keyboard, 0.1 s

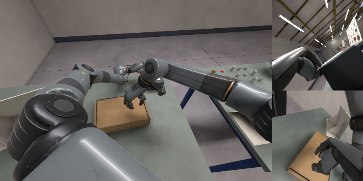R 0 468 298, 13 99 3, -97 14 -20, 30, tips 16 24 123, 26 70 125, 6 69 124, -15 71 121. L 93 539 644, 80 57 18, -56 82 -12, 8, tips 16 -33 124, 24 -58 125, 6 -57 126, -13 -40 67. Base. Head 36 50. Camera 617, 0 77 64, 100 0 0

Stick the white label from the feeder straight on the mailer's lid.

L> x8 thumb 0 -4 -1 index -1 2 -1 middle 0 2 -1 ring 0 0 -1
